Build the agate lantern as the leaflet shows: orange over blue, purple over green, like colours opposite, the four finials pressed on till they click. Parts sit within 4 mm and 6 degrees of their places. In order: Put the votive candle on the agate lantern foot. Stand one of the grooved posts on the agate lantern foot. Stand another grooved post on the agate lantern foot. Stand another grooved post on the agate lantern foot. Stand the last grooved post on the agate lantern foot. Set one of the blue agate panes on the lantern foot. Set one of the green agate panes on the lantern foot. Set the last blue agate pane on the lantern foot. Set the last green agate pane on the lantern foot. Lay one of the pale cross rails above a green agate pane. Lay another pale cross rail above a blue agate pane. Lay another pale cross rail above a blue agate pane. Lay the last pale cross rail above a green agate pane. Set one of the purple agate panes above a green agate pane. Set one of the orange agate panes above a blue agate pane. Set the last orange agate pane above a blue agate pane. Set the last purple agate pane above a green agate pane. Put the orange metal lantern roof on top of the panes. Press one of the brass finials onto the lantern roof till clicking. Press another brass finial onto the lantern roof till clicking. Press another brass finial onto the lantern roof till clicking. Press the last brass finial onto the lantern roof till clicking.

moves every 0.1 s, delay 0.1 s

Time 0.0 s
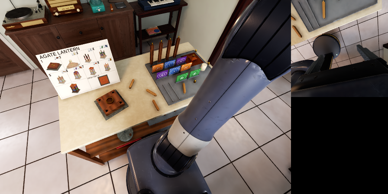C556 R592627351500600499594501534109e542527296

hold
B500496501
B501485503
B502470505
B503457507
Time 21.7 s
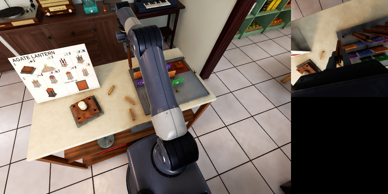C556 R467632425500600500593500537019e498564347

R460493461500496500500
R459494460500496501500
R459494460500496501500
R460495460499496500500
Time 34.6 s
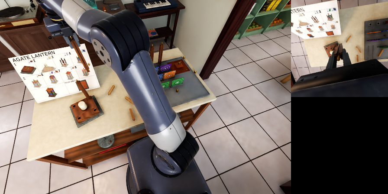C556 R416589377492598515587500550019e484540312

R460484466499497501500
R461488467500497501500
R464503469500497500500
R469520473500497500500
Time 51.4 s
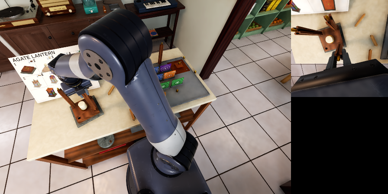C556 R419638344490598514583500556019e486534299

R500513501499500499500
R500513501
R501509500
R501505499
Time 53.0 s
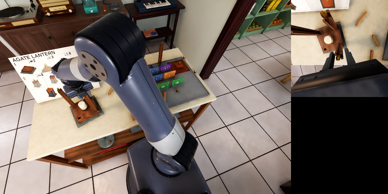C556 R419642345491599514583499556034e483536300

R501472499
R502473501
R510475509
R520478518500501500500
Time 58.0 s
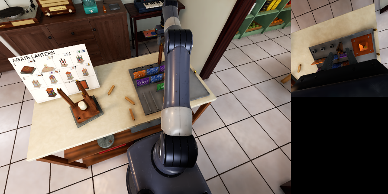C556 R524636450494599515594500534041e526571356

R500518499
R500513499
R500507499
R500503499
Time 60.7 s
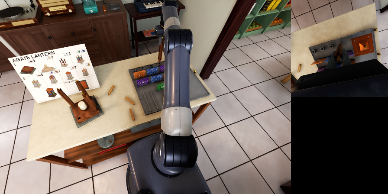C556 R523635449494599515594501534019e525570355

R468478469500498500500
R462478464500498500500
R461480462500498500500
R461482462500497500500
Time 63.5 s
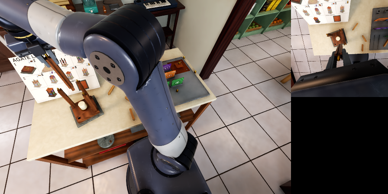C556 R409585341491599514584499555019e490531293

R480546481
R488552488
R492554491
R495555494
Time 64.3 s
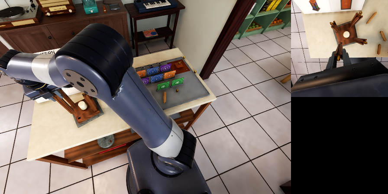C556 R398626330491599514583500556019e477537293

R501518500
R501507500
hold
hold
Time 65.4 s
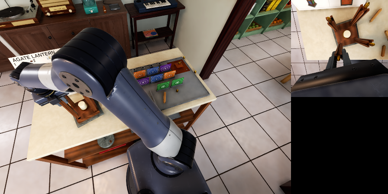C556 R398635330491599514582500557019e475539294

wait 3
R501504500
R501509500
R501509501500501500500
R501508500
R501510500
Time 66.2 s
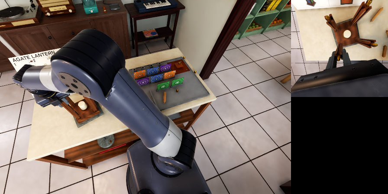C556 R398638330491599514583500556019e474540295

R501513500
R501512500
R502509500
R501504500
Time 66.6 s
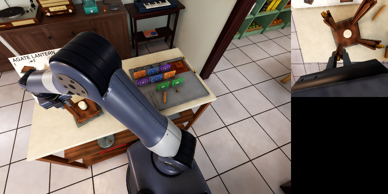C556 R398643330491599514583500556019e472541296

R501501500
hold
hold
R501499499500500501515
hold
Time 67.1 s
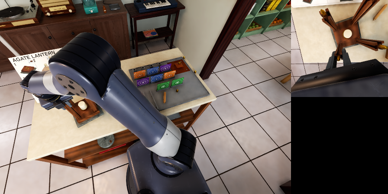C556 R398644330491599514583500556019e471542296

R501499500
hold
R501494500
R501483500
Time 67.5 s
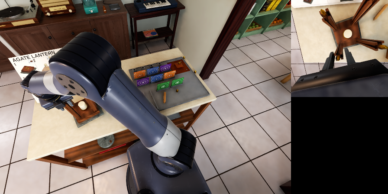C556 R398644330490598514583500556034e472542296

R501472500
R502464500
R507463503500498500500
R515466508500496499500
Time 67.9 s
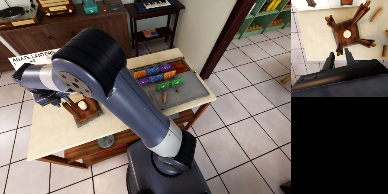C556 R398634330490598514583500556034e476539294

R526476516499492499487
R538487524499488499500
R547497529499486499500
R549503530499485498500
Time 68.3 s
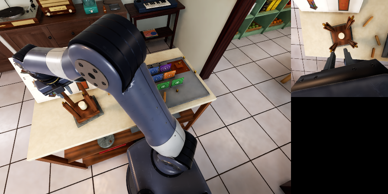C556 R409623337489599512576500565024e485533295

R548507530499485498500
R547509529499486498500
R548511529499486498500
R547512528499486498500
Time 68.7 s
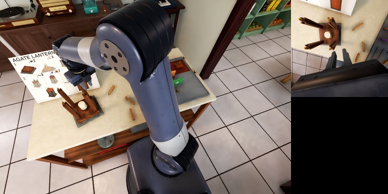C556 R429626350489599508560500580021e495530299

R547513529499485498500
R547514529500485498500
R547514529500486498500
R547514529500486497500
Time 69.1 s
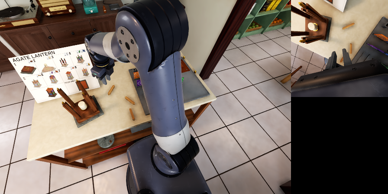C556 R449632363490599504541500591021e501530304

R547515529500485497500
R547515529500485498500
R547515529500486498500
R546515529500486497500
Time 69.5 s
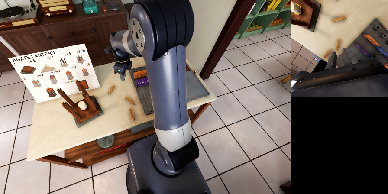C556 R469638375492600501520501598021e505532312

R546516529501486497500
R546516529501486498500
R547517529501486498500
R546517528501486498500
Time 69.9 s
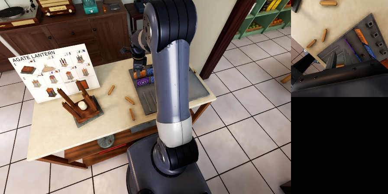C556 R488646388495600500499500600021e510537323

R545518528501486497500
R545520528501486497500
R541521525501488498500
R533520521501490498500
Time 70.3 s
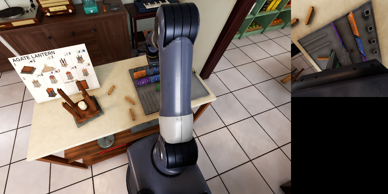C556 R508654401498600499478500598021e517544334

R523517515501493498500
R514514508500496499500
R506508502500498500500
hold
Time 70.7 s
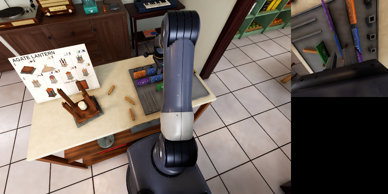C556 R518662408500600499467500594021e521551341

R500500499
hold
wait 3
R499499499
hold
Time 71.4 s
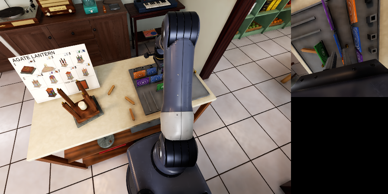C556 R519663408500600500466500594021e521551342

hold
hold
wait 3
R500508498
R500517498
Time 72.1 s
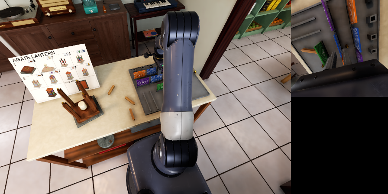C556 R518663408500600500467500594021e521551342

R500519498
R500515498
R501509499
R501504499
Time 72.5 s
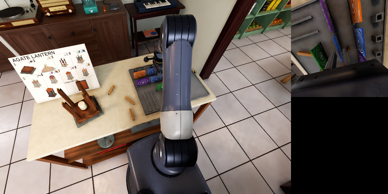C556 R518670407500600500467500594021e521554345

R500501499
R500500499
hold
R501499499500500500478
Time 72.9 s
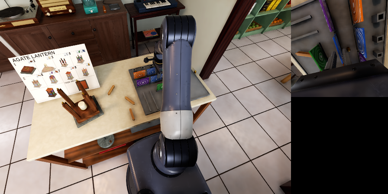C556 R518671407500600500467500594021e521555345

hold
hold
hold
hold
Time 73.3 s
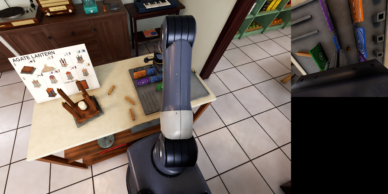C556 R518671407500600500467500594004e521555345

hold
R500498500
R500491500
R500484499
R500483499
R500485499
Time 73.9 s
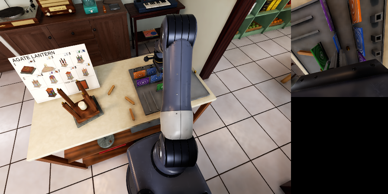C556 R518668408500600500466500594004e521553344

R500491499
hold
hold
R500490499
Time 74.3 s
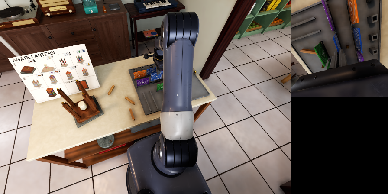C556 R518664407500600500467500594004e521552342

R500479499
R499464498
R496452497500501500500
R493446495500503500500
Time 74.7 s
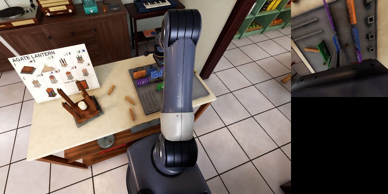C556 R518656407500600500467500594004e521548338

R489446494500504500500
R484446491500506500500
R480448489500507500500
R475453486499509500500
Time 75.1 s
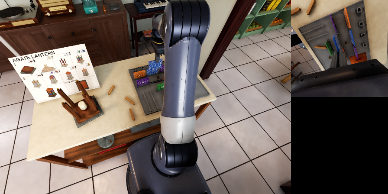C556 R513633405500600500473500596004e519539328

R469458483499511500500
R462463480500513500500
R458470478500515500500
R455478477500516500500
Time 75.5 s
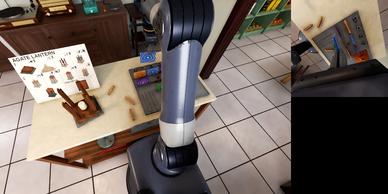C556 R500614398501600500488500599004e515533318

R453484476500517500500
R451490474500518500500
R450495473499518500500
R450500474499518500500
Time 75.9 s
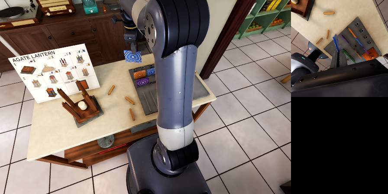C556 R480607388502600500514500599004e510531311

R451502475500518500500
R452502475500517500500
R451502474499518500500
R450502474499518500500
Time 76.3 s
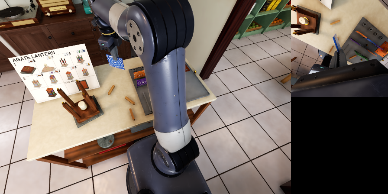C556 R458607377503600499539499592004e502531308

R451502475500518500500
R451503475500518501500
R451504474499518501500
R452504474499517500500
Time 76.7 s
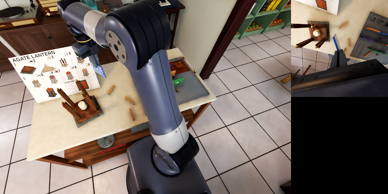C556 R436609366503600498563499578004e493534307

R456505476499516500500
R464505480500514501500
R472506485500511501500
R485506492
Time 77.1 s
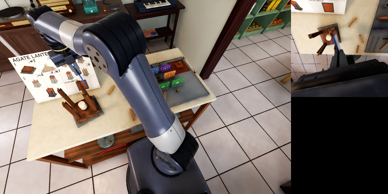C556 R417611355503600497579499561004e482539307

R494507497499502500500
R500504499
hold
hold
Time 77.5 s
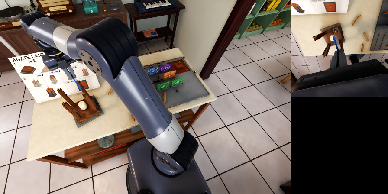C556 R412614353503600496583500556004e479541307

hold
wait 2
R503499500
hold
hold
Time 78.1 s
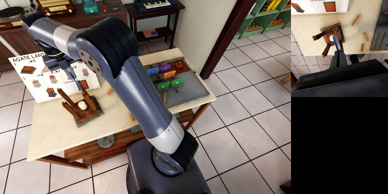C556 R413614353503600496583500556004e479541307

hold
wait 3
R502501499
R502505498
R501509499
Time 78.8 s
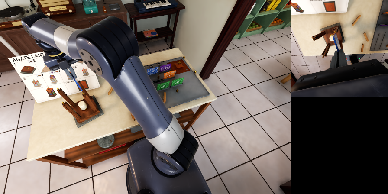C556 R413615353503600496583500556004e479541307

R501512499
R501510499
R501505500
R501502501
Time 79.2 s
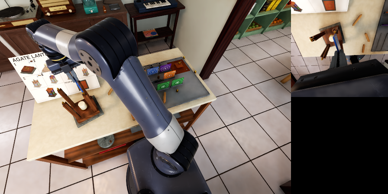C556 R413620353503600496583500556004e479541308

R501502501
R501502500
R501503500501500501500
R502507498503500502500
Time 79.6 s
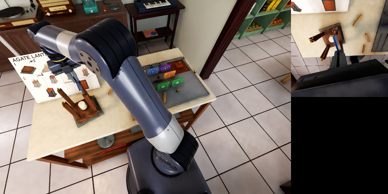C556 R413621353503600496583500556004e478542308

R503512497504500502500
R503520497503500502500
R502528498
R501533499
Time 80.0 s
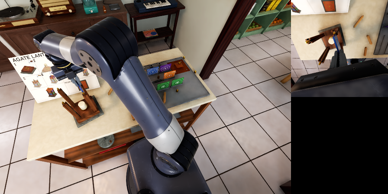C556 R413629353500600500583500556004e479541307

R501535500
R501536500
R501537500
R501536500
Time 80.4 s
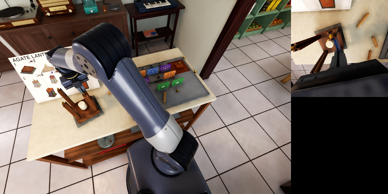C556 R413645353500600500583500556004e475545310

R502535499
R501530499
R501525500
R501517500
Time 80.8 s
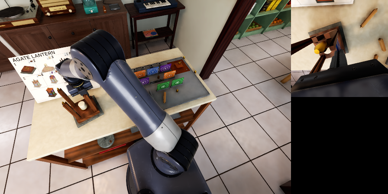C556 R413659352500600500583500556004e470550313

R501510500
R501503500
hold
hold
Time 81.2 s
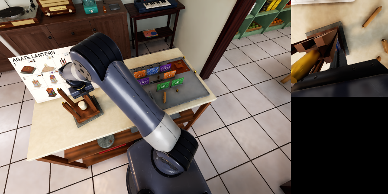C556 R413663353500600500583500556004e468552314

R501499500501500500515
hold
R501500499
hold
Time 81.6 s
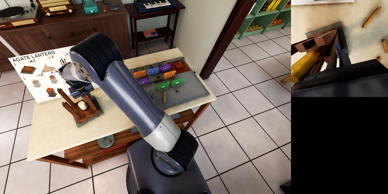C556 R413663353500600501583499556019e468552314

R501494499
R501484499
R501474500
R501466500
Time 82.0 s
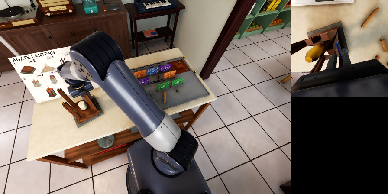C556 R413659352500600501583499556019e469551313

R502459500
R504454500
R509450502500498500503
R515449504500495500500
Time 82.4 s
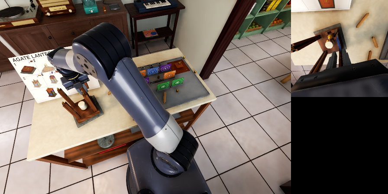C556 R414641353500600501582499557019e475544310

R524452507500492500500
R534459510500490500500
R543471513499487500500
R549484515500485500500
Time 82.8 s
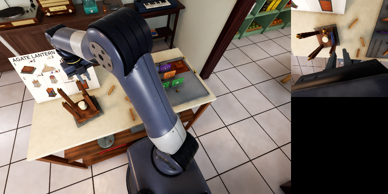C556 R425622357499600501574500567022e486536306

R553495516500483499500
R553503516500483499500
R552510516500483499500
R552515516500484499500
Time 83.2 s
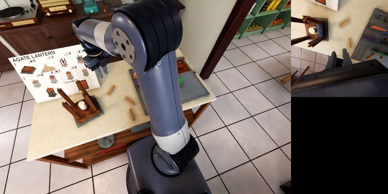C556 R447621364499600500556500583022e498531304

R552518516500484500500
R551519516501484500500
R550520515501484499500
R549520515500484499500
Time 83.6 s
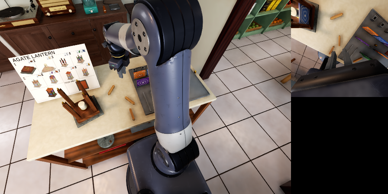C556 R469629371499600500534500594022e506529306

R550521516500484499500
R550521516501484499500
R549521514501484500500
R550521515500484500500
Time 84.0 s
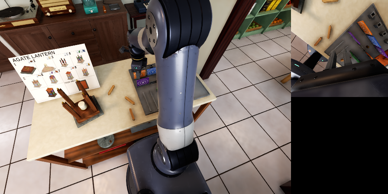C556 R490638378500600500510500599022e511530311

R548522515500485499500
R548523515501485499500
R548524514501485499500
R546525514500485499500
